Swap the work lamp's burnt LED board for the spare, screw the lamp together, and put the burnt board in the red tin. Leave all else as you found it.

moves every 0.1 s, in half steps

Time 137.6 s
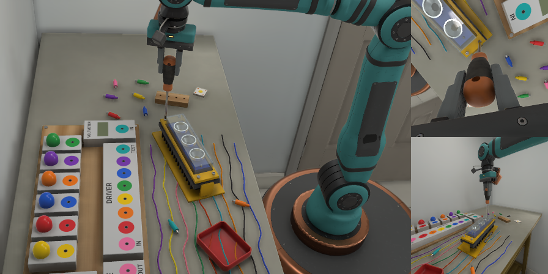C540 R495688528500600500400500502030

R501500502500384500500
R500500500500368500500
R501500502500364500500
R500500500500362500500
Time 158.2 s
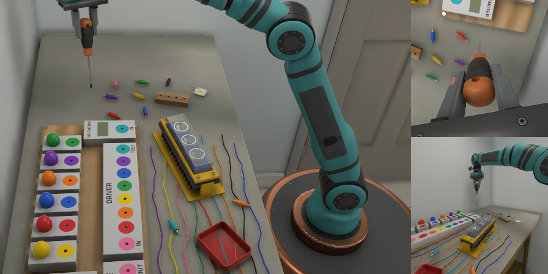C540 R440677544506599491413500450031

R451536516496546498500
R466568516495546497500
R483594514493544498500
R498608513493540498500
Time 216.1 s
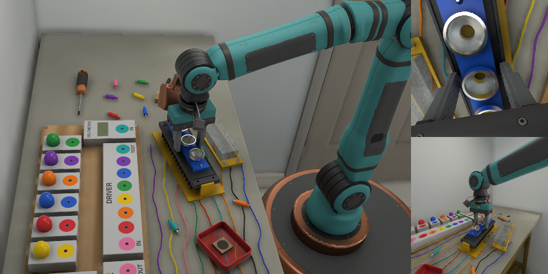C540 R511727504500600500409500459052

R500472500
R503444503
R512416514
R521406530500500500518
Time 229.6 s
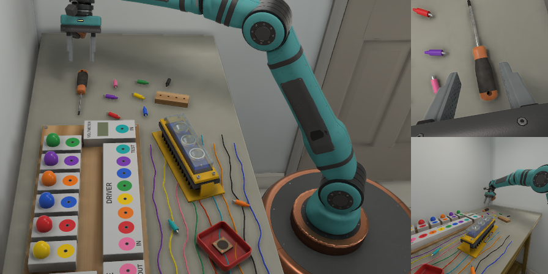C540 R429720579505586450400500490050

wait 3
R502498496
R503498495
hold
hold
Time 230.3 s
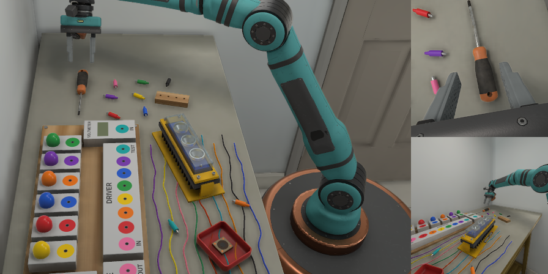C540 R429720578505587450400500490050

hold
R501522507
R499548514500498500500
R497576521
R496586520500496500500
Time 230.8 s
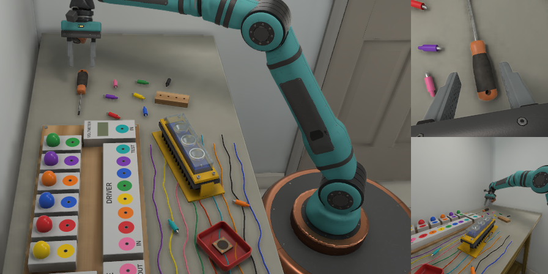C540 R429727580505586450401500489050

R500578513
R501562504
R503536500
hold
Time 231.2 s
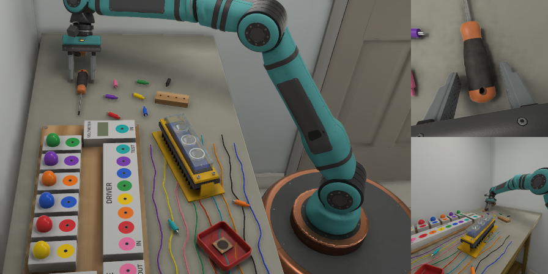C540 R428739582506586450401500488050

hold
R502498499500500500497
hold
R502498499500500500497
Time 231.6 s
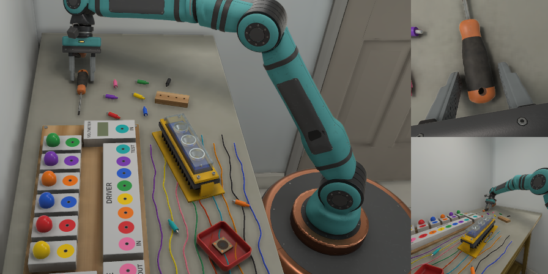C540 R428740582506586450401500488047

hold
R502496499501500502497
hold
R503496497500500500497
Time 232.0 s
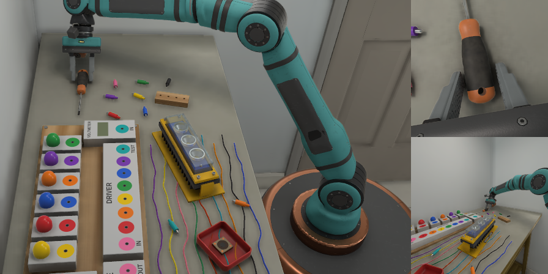C540 R428740582506587450401500488041

R503496497500500500500
R502498499500500500497
hold
R502496499500500500497
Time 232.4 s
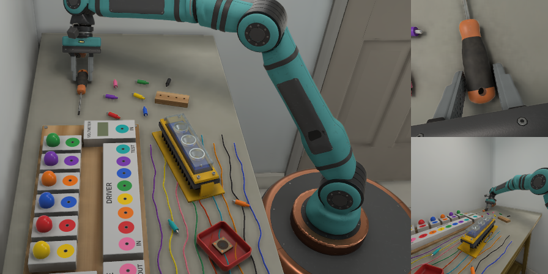C540 R428740582506587450401500488035

hold
R503496497500500500497
hold
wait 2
R503474497508500501500
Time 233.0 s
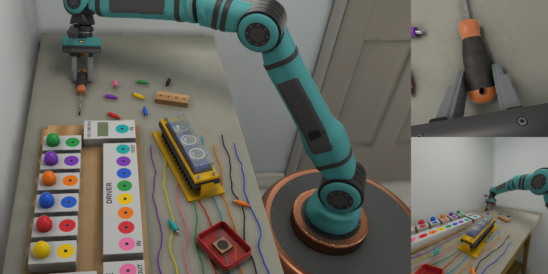C540 R428739582506586450401500488032

R502450496518500503500
R503428492531500505500
R505422490539500506500
R504422489545500506500
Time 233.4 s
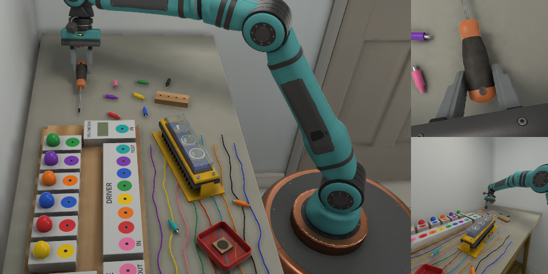C540 R428732581505592460401500488032

R502428490548500506500
R502428490549500505500
R504432489549500505500
R504434489548500506500
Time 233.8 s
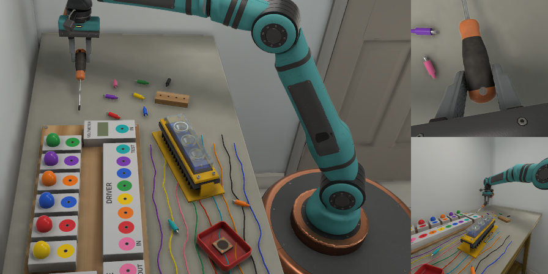C540 R429719580501600490401500488032

R502436487548500506500
R504438489548500506500
R504442489546500505500
R504444489548500506500
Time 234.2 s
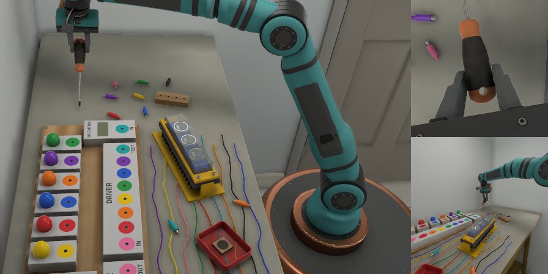C540 R429709578498598518401500488032

R504450489548500506500
R502456487549500505500
R502462487549500505500
R502468487549500505500
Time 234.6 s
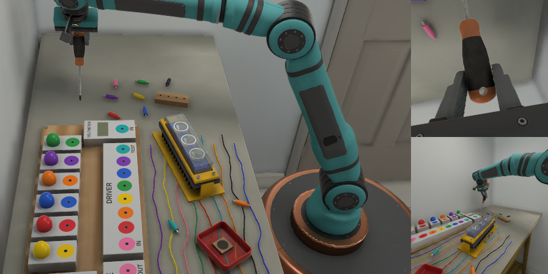C540 R429702577495589545401500488032

R504472489548500506500
R504478489546500505500
R504482489546500505500
R502488487548500506500
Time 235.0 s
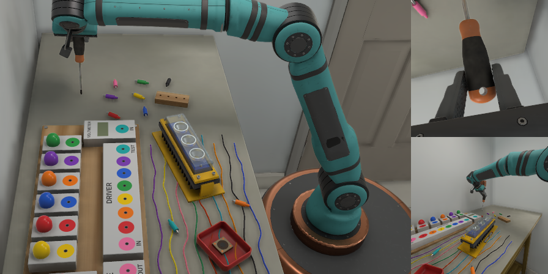C540 R429698575492573567401500488032

R502492487548500506500
R504496489548500506500
R504500489544500505500
R505504490537500503500
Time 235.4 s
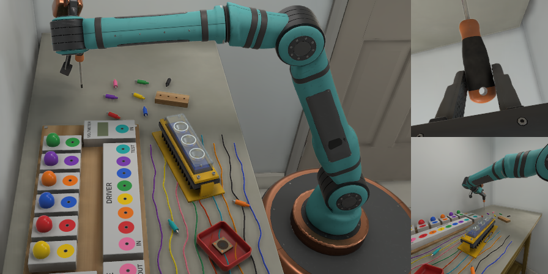C540 R429698573490552585401500488032

R503506492527500503500
R503512495517500501500
R503518497
R502516493496500498500
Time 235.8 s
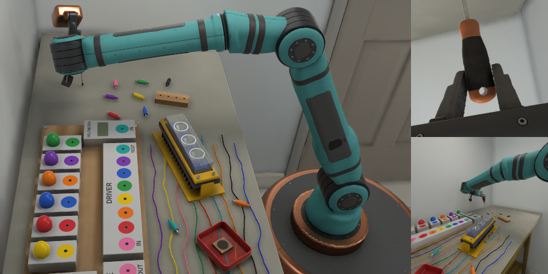C540 R430700572489541591401500488032

R502512487483500499500
R504510480473500497500
R503510479468500496500
R503512476465500496500
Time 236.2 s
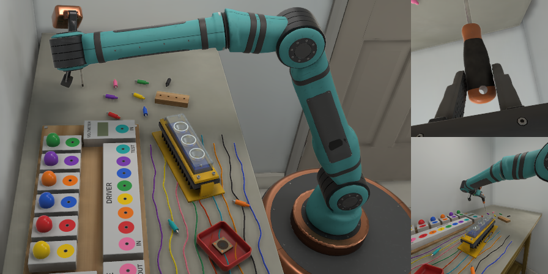C540 R430701569490551586401501488033

R503512476463500497500
R505512475463500497500
R503510476463500497500
R503510476463500497500
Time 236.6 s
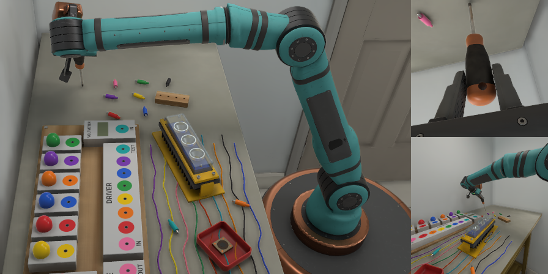C540 R430703565492567574401500488033

R503510476463500497500
R505512475466500498500
R506510476466500498500
R506510479469500498500
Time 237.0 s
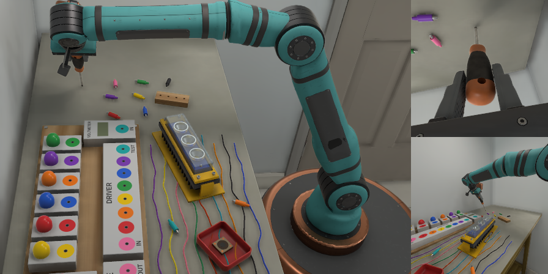C540 R431706561493581559401500488033

R505506485470500496500
R502498499473500497500
R499488514473500497500
R498478534469500498500
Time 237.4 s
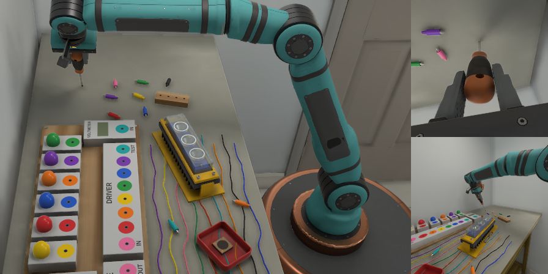C540 R431706560495589545401500488033

R498474547463500497500
R496474554459500496500
R496478556458500497500
R496484556458500497500
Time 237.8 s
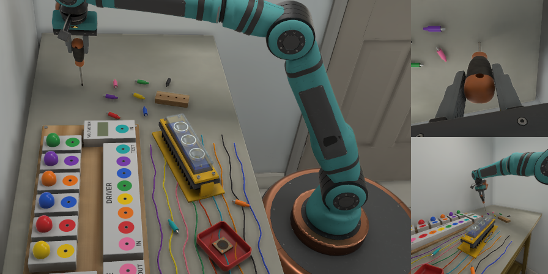C540 R430703568497597524401500488032

R497486555459500496500
R498490547465500496500
R498494534473500497500
R500496518
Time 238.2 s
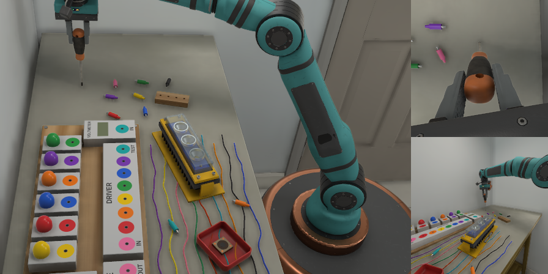C540 R429701577500600503401500488032

hold
hold
hold
R502502499500500500496
R502506499500500500508
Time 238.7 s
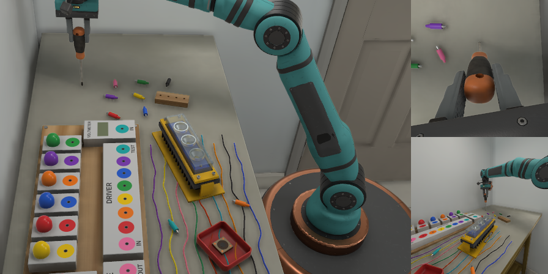C540 R429702578500600500401500488032

R502510499
R503510497
hold
R502510499
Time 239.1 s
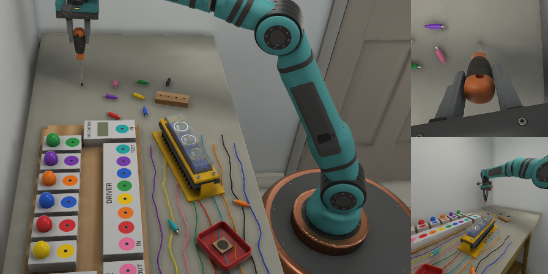C540 R429702577500600500401500489033

R502508499500500500508
hold
hold
hold
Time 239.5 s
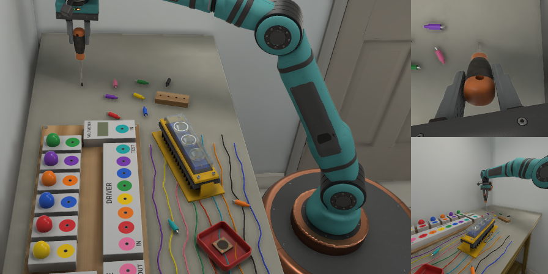C540 R429703578500600500401499489033

R502476499500492500490
R502444499502484499500
R504402499500472500500
R509376495500462500500
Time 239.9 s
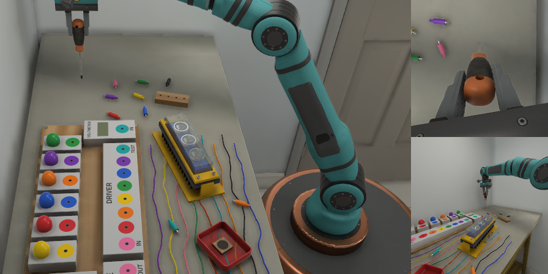C540 R429694578500600500402500478032

R526372481500454500500
R548386464500450500500
R577422442500450500500
R598454426500450500500
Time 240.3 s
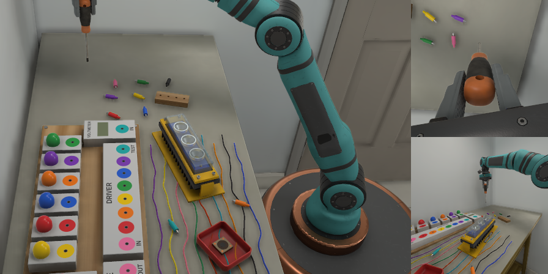C540 R435678573500600500411500455032

R610482416500450500500
R614494412500450500500
R614498412500450500500
R616498413500450500500
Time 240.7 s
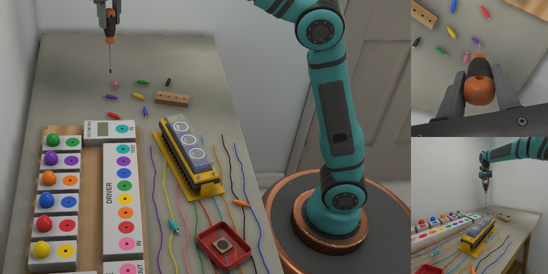C540 R456676557500600500430500428032

R616498413500450500500
R616498413498452501500
R616498413498452501500
R616498413500452500500
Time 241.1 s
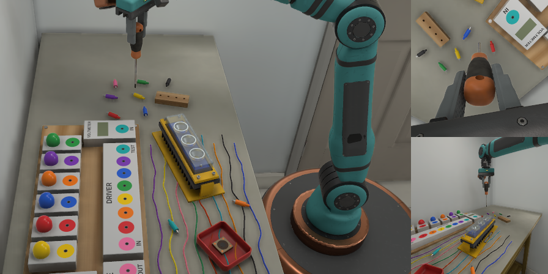C540 R475676543499600500454500411032

R614498415500450500500
R608500417499450498500
R587508433499450498500
R560518453499446498500
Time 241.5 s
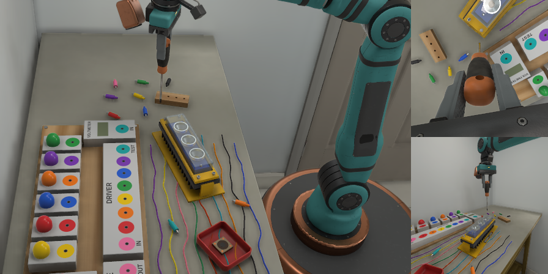C540 R492677530500600500482500402032

R532518475500424500500
R513510491500398500500
R506500498500378500500
R503498500500368500500
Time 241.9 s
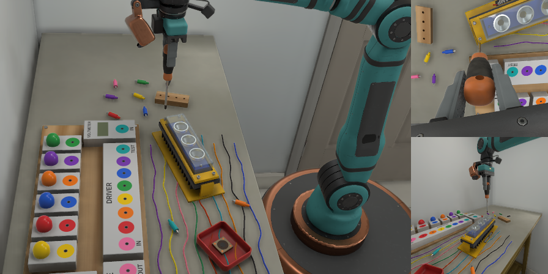C540 R494679528500600500539501408032

R502498499499366498500
R502498499499366498500
R502496499499366498500
R503496500500366500500
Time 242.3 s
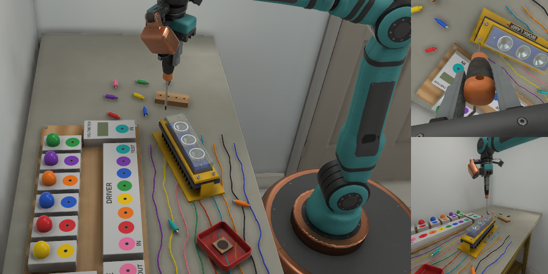C540 R494679528500600500593500463032

R503496500500366500500
R503498500500366500500
R503498500500366500500
R503498500500366500500
